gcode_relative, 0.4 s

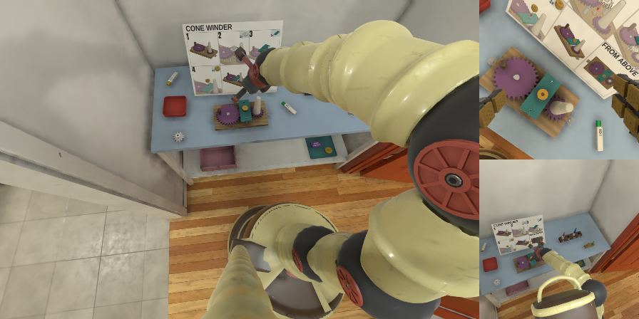R 543 300 235, 50 29 -81, 80 -51 31, 132. Camera 29 207 808, 35 8 -93, 23 -97 0

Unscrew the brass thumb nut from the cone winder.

G91 G1 X0.2 Y-0.3 Z-11.6 A0.0 B0.0 C0.0 S132.0
